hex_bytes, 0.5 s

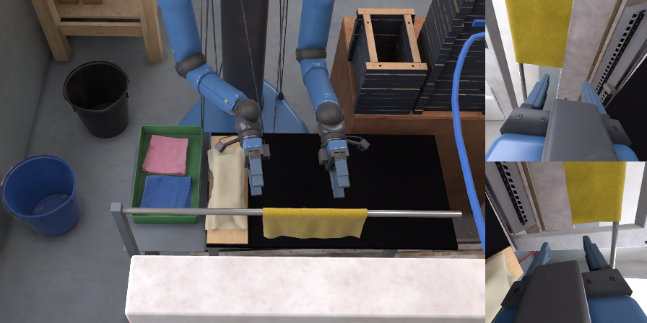R 54 1324 746, 12 19 -97, 2 -98 -19, 64. L 280 1327 744, 8 13 -99, -1 99 13, 64. Base. Camera 1542, 1 85 53, 100 -1 0

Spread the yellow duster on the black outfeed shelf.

8B184294057F7C67F55178077DE935A628047F951E800800800
